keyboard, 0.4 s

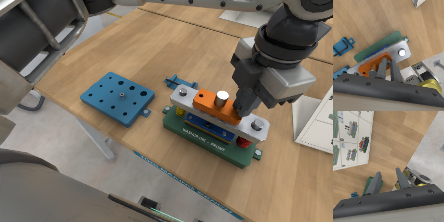R 364 187 49, 0 100 1, 8 1 -100, 41. L 153 262 198, 0 100 0, 28 0 -96, 12. Base. Head 20 54. Camera 404, 0 81 58, 100 0 0

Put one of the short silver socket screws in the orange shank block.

L> e1 z15
